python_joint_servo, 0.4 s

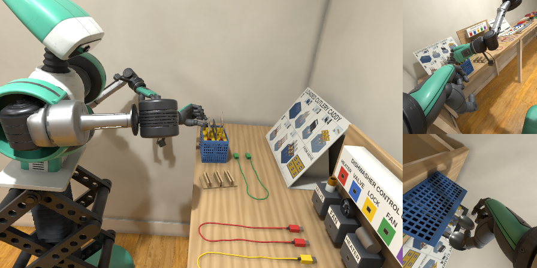R joints 104 4 -114 103 -4 -67 26, 540 163 149, 99 -13 -10, 13 99 -2, 26, tips 16 18 107, 16 75 108, 6 44 73, -10 40 64, -21 41 57. L joints -21 28 52 138 102 -86 -25, 303 284 122, 9 -48 -87, -76 53 -37, 19, tips 16 -23 107, 17 -71 108, 6 -43 74, -10 -41 66, -21 -40 59. Torso joints 232. Base. Camera 342 -846 583, 15 89 -43, 99 -13 7
right.servo_j([1.814, 0.078, -1.985, 1.795, -0.065, -1.173, 0.458])
right.gripper.move(0.026)
right.move_thumb(0.016, 0.018, 0.107)
right.move_index(0.016, 0.075, 0.108)
right.move_middle(0.006, 0.044, 0.073)
right.move_ring(-0.010, 0.040, 0.064)
right.move_little(-0.021, 0.041, 0.057)
left.servo_j([-0.374, 0.483, 0.904, 2.401, 1.785, -1.506, -0.438])
left.gripper.move(0.019)
left.move_thumb(0.016, -0.023, 0.107)
left.move_index(0.017, -0.071, 0.108)
left.move_middle(0.006, -0.043, 0.074)
left.move_ring(-0.010, -0.041, 0.066)
left.move_little(-0.021, -0.040, 0.059)
torso.move(0.232)
base.move(0.000, 0.000, 0.000)

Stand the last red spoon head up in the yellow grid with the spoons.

right.servo_j([1.816, 0.076, -1.978, 1.821, -0.059, -1.199, 0.450])
right.gripper.move(0.027)
right.move_index(0.016, 0.076, 0.108)
right.move_ring(-0.010, 0.040, 0.066)
right.move_little(-0.022, 0.040, 0.059)
left.gripper.move(0.020)
left.move_thumb(0.016, -0.023, 0.106)
left.move_ring(-0.010, -0.041, 0.065)
